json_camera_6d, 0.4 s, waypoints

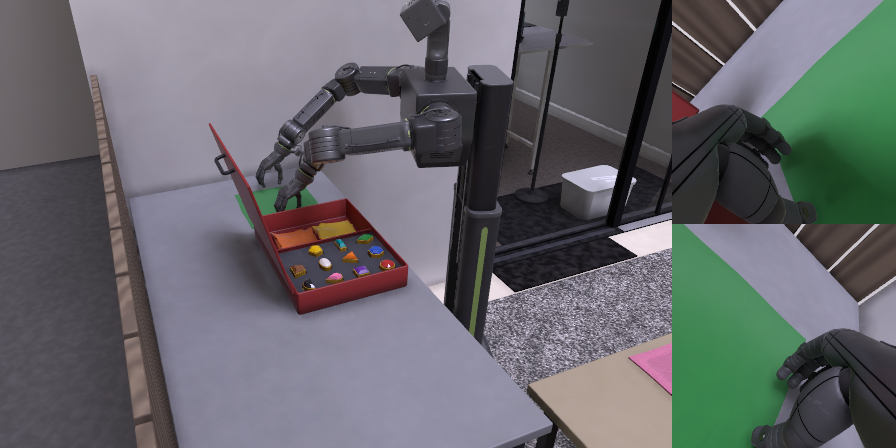R -235 -149 2081, 2 86 50, -93 20 -31, 46, tips 13 10 105, 17 68 106, 3 69 105, -11 69 102, -23 70 92. L -155 -48 1903, 2 86 50, 94 -19 29, 46, tips 13 -10 105, 18 -69 105, 3 -69 105, -11 -68 102, -23 -71 92. Base. Camera 951, -2 -86 -51
{"right": {"position": [-0.235, -0.149, 2.081], "rotation": [0.371, 0.461, -0.806, -0.928, 0.199, -0.314], "gripper": 0.046, "thumb": [0.013, 0.010, 0.105], "index": [0.017, 0.068, 0.106], "middle": [0.003, 0.069, 0.105], "ring": [-0.011, 0.069, 0.102], "little": [-0.023, 0.070, 0.092]}, "left": {"position": [-0.155, -0.048, 1.903], "rotation": [-0.350, -0.468, 0.811, 0.937, -0.189, 0.295], "gripper": 0.046, "thumb": [0.013, -0.010, 0.105], "index": [0.018, -0.069, 0.105], "middle": [0.003, -0.069, 0.105], "ring": [-0.011, -0.068, 0.102], "little": [-0.023, -0.071, 0.092]}, "base": [0.000, 0.000, 0.000]}

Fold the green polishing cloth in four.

{"right": {"position": [-0.245, -0.130, 2.089], "rotation": [0.370, 0.464, -0.805, -0.929, 0.194, -0.315], "gripper": 0.046, "thumb": [0.013, 0.010, 0.105], "index": [0.017, 0.068, 0.106], "middle": [0.003, 0.069, 0.105], "ring": [-0.011, 0.069, 0.102], "little": [-0.023, 0.070, 0.092]}, "left": {"position": [-0.164, -0.027, 1.908], "rotation": [-0.374, -0.465, 0.802, 0.927, -0.200, 0.317], "gripper": 0.046, "thumb": [0.013, -0.009, 0.104], "index": [0.018, -0.069, 0.105], "middle": [0.003, -0.068, 0.105], "ring": [-0.011, -0.069, 0.102], "little": [-0.023, -0.071, 0.092]}, "base": [0.000, 0.000, 0.000]}
